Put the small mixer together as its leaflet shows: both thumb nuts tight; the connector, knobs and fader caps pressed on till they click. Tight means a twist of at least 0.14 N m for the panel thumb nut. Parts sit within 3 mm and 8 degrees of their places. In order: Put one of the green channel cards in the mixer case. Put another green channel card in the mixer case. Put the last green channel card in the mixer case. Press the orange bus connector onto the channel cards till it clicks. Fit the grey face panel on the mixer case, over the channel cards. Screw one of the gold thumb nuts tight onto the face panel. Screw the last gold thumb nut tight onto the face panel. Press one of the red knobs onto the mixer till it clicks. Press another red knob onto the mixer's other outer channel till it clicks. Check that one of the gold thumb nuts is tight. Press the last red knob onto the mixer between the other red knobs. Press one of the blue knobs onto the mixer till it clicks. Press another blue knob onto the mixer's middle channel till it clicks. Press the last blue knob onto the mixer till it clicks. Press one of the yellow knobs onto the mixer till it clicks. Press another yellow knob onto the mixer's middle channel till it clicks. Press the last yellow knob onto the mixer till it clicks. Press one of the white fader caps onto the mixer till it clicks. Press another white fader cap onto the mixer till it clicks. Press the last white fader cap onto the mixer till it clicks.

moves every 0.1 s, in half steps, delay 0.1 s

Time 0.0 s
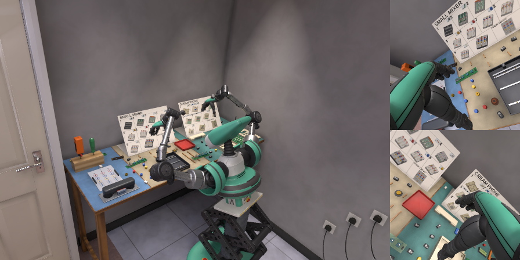C526 R538685691499600500426500567096t515488623i521606624m504606625r487607622l472604602e622689691 L464693604500600500573500432096t515512623i521394624m504394625r487393622l472396602e474697520

hold
R502492499e493502504 L502492499e493502507
R505474497501500502500e483498511 L505474497501500502500e486500519
R507454496e478486510 L507456496e483490525
R507442496e474474507 L504444495e485480531
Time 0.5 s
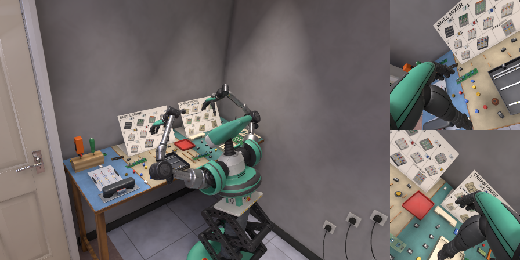C526 R538681691499600500426499567096t515488623i521606624m504606625r487607622l472604602e621689692 L465690603499600500573501432096t515512623i521394624m504394625r487393622l472396602e472697521

R503442498e478466502 L502442496e487474532
R500450500e484462498 L500448500e493472526
R497460502e492466498 L498460501e496474519
R497466502e492470498 L497466502e497478521
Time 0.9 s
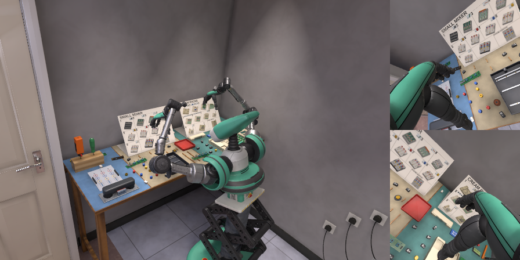C526 R539670690498600500426498567096t515488623i521606624m504606625r487607622l472604602e617682692 L465678603499600501573501432096t515512623i521394624m504394625r487393622l472396602e470692527

R496472505e493474500 L496474505e498482518
R496490505499502498500e492490503 L494490506499500498500
hold
R497506502
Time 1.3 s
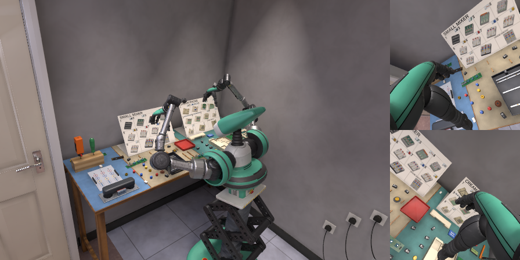C526 R538666691499600500426499568096t515488623i521606624m504606625r487607622l472604602e615677692 L465674604500600500573500432096t515512623i521394624m504394625r487393622l472396602e470688530

hold
hold
hold
hold
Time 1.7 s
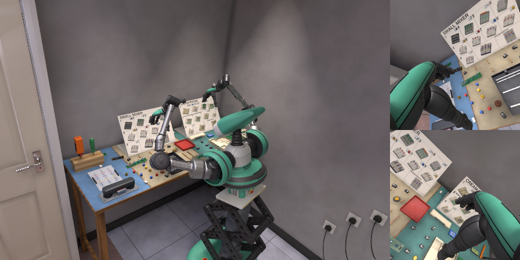C526 R538666692499600500426500568096t515488623i521606624m504606625r487607622l472604602e615678693 L464675604500600500573500432096t515512623i521394624m504394625r487393622l472396602e469688530

Li499500500m500513500r500505501
Li497500500m500539491r500528499l501515506
Li495500500m501556468r501560478l505546502
Li495500500m502544454r502557452l507562477
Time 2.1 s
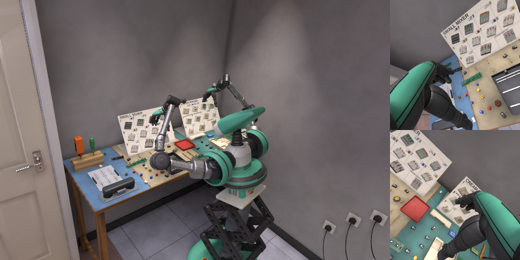C526 R538666691499600500426499568096t515488623i521606624m504606625r487607622l472604602e615678693 L464675604500600500573500432088t515512623i519394624m504424620r487414622l473406607e470688530

Lm502521461r504531448l506545453
R502498499 Lm501505481r502506469l503516461
Lm500501494l500500480
Lr500500498l501500496
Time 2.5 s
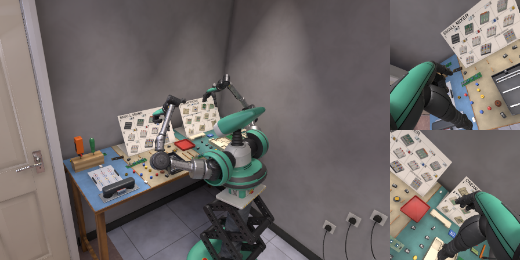C526 R538666691499600500426499568096t515488623i521606624m504606625r487607622l472604602e615678693 L464674604500600500573500432071t515512623i515395624m506457575r490460568l478462564e470688530

Ll501500497
hold
R503502501500498500500 L498502501t500496501i500509502r500500499
R507508507e519500500 L492510503t500491502i500515502
R516520518500496500500e540504500 L483522506t500489501i500516501e501506487
